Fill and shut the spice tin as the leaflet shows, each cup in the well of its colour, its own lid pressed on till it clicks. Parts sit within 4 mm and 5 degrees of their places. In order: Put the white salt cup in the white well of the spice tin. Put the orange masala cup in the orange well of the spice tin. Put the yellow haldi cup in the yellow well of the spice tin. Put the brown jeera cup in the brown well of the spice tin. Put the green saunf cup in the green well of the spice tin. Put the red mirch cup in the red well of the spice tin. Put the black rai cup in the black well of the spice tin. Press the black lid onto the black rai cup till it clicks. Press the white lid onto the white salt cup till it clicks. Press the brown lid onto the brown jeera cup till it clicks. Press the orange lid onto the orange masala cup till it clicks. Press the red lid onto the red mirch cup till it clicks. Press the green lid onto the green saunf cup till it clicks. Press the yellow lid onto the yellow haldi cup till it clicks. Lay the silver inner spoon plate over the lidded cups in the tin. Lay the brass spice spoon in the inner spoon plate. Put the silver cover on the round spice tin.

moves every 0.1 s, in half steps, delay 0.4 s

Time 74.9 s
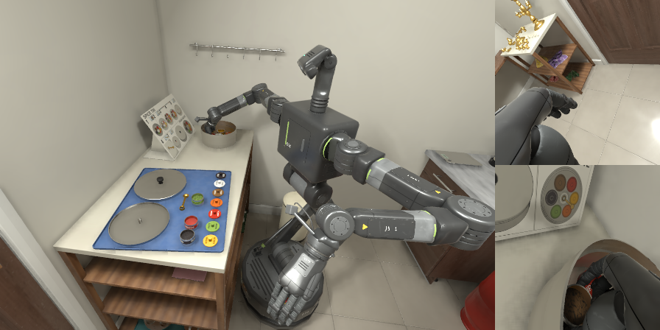C534 R441678598500600500459500591033t513513624i515579626m506545563r490543556l478542551e522600593 L530645323500600500572500570096t515512623i521394624m504394625r487393622l472396602e627596340

Rm500500506r500500505l501498505
Rt501500500m500500506r500499504l500499504
Rt501500500m500500505r500500502
Rm500499504r500500502l500500502
Rr500500502
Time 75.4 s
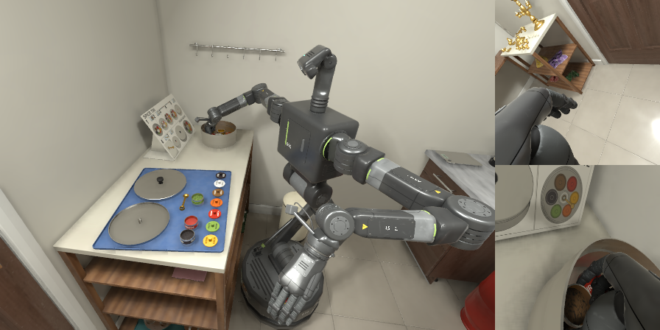C534 R441678598500600500459500591039t514510624i514584626m506544567r490541559l478541554e522600593 L530645323500600500572500570096t515512623i521394624m504394625r487393622l472396602e627596340

Rm500500501r500500502l500500502
Rm500500501r500500502
Rr500500502
R499488497l501500501
R499472497
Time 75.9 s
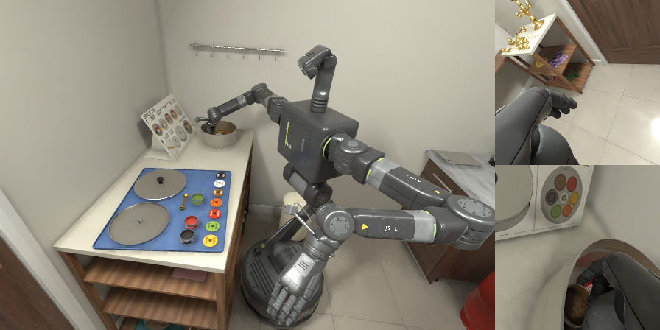C534 R441678598500600500459500591039t515509624i514584625m506543574r490541564l478540558e522600593 L530645323500600500572500570096t515512623i521394624m504394625r487393622l472396602e627596340

R498442499
R498418499t500498500i500502500e527506504
R497398493e525510505
R500394483500496500500
R500408454500484500500
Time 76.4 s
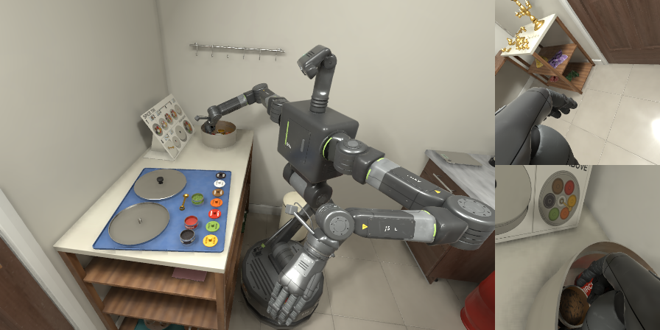C534 R441676598500600500459500591039t515509624i514584625m506543574r490541566l479540559e523600594 L530645323500600500572500570096t515512623i521394624m504394625r487393622l472396602e627596340

R503436422500474500500
R504466396500466500500
R504486386501462498500
R504498381499458497500e486500495
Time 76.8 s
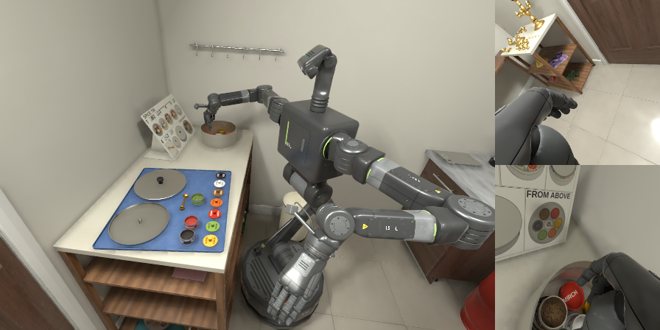C534 R441655596500600500458500591042t515508624i514586625m506543574r490541566l479540560e527601595 L530645323500600500572500570096t515512623i521394624m504394625r487393622l472396602e627596340

R504500381498460499500e479502495
R505500384498460499500e475502495
R505498384500460500500
R505500384500460500500
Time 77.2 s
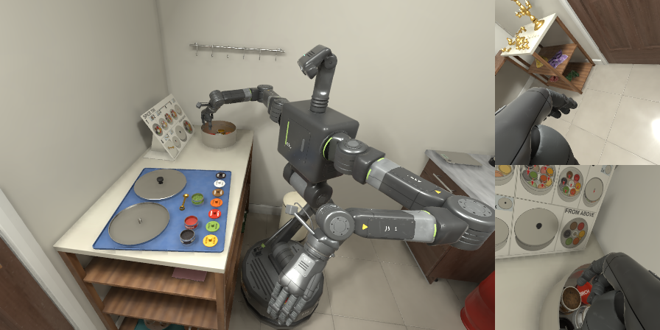C534 R442649576500600501438499578042t515508624i514586625m506543574r490541566l479540560e528600595 L530645323500600500572500570096t515512623i521394624m504394625r487393622l472396602e627596340

R506500382498460499500
R506500382498460499500
R505500384498460499500
R503500383500460500500
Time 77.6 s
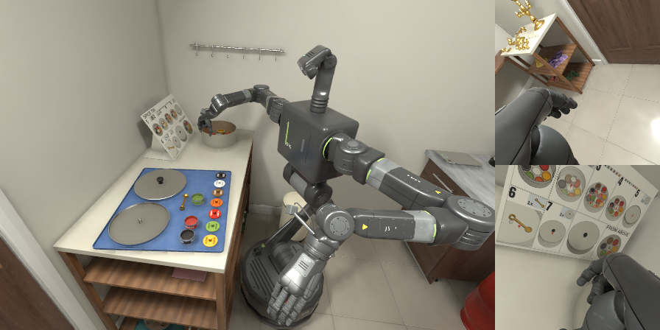C534 R443649556500600500421500561042t515508624i514586625m506543574r490541566l479540560e522600593 L530645323500600500572500570096t515512623i521394624m504394625r487393622l472396602e627596340

R505498384500460500500
R505500384500460500500
R505500384498460499500
R505500384498460499500e425488450
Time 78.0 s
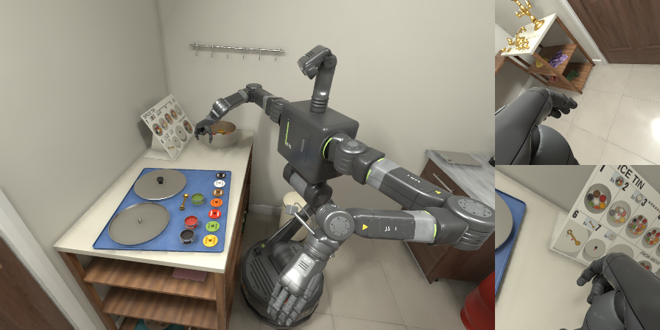C534 R445649530500600500406500534042t515508624i514586625m506543574r490541566l479540560e511599590 L530645323500600500572500570096t515512623i521394624m504394625r487393622l472396602e627596340

R506498385498460499500e428484445
R505498387499460502500e432484441
R505500387500460500500
R505500384500460500500
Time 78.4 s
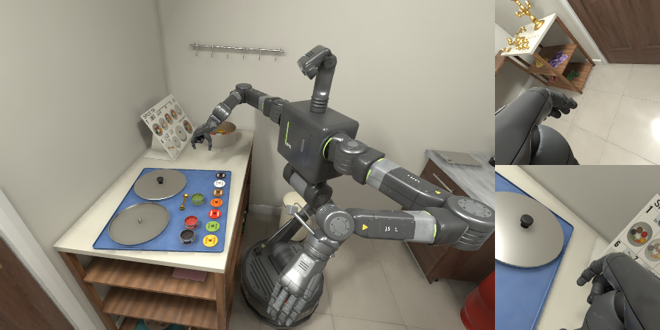C534 R446649507500600500400500507042t515508624i514586625m506543574r490541566l479540560e497597582 L530645323500600500572500570096t515512623i521394624m504394625r487393622l472396602e627596340

R505502384498462499500
R506510385497460501500
R507516388497460501500e451500423
R507528391499462502500e455504420
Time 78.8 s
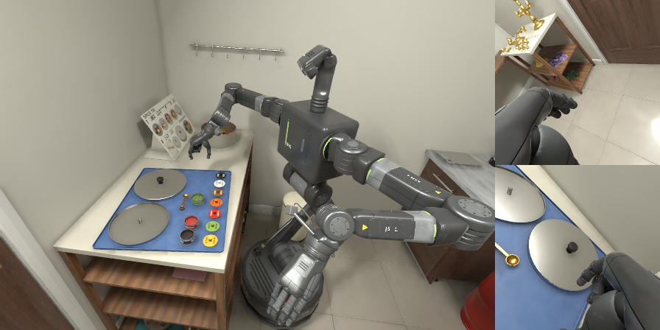C534 R447649487500600500402500482042t515508624i514586625m506543574r490541566l479540560e482595570 L530645323500600500572500570096t515512623i521394624m504394625r487393622l472396602e627596340

R506540397500464500500e460512417
R505558416500470500500e471526433
R502570441498480499500e481534450
R501560471497490501500
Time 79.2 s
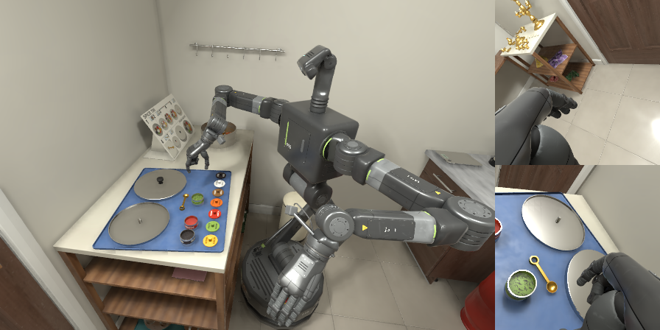C534 R449652461500600500411500454042t515508624i514586625m506543574r490541566l479540560e471595554 L530646323500600500572500570096t515512623i521394624m504394625r487393622l472396602e627596340

R498542492497496501500
R499520502
hold
R501500503
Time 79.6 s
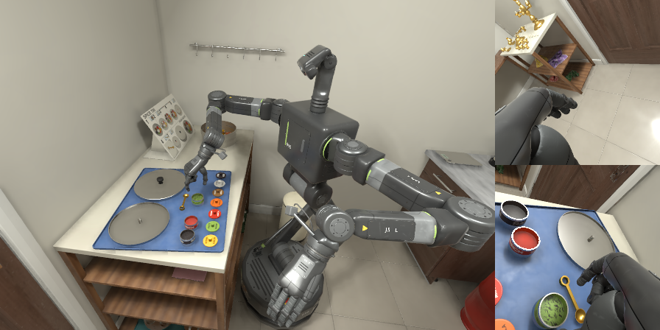C534 R450663445501600501421501438042t515508624i514586625m506543574r490541566l479540560e464598540 L530646322500600500572500570096t515512623i521394624m504394625r487393622l472396602e627596340

hold
hold
hold
hold
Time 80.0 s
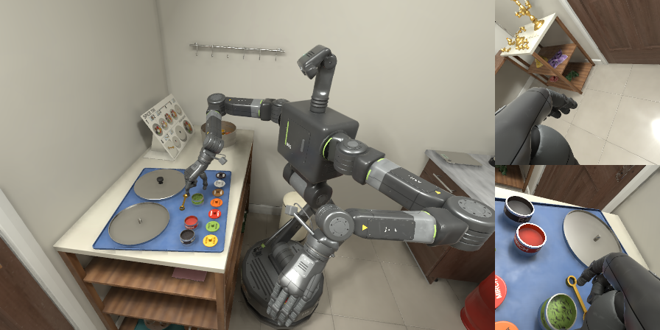C534 R450667445500600500422500437042t515508624i514586625m506543574r490541566l479540560e464602538 L530645323500600500572500570096t515512623i521394624m504394625r487393622l472396602e627596340

R501498506
R500498507
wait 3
R499510502
R499522502
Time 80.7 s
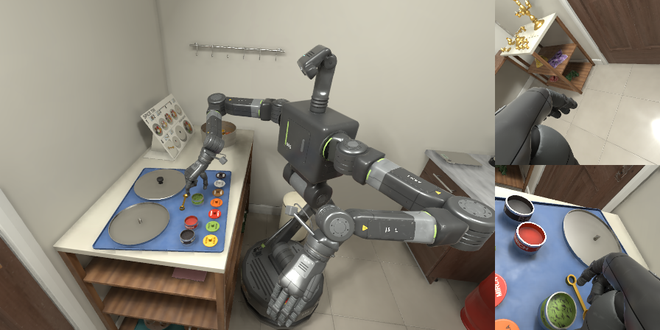C534 R450667445500600500422500438042t515508624i514586625m506543574r490541566l479540560e464602539 L530645323500600500572500570096t515512623i521394624m504394625r487393622l472396602e627596340

R501540503502500501500
R501548503
R502546501
R499532502
R499516502
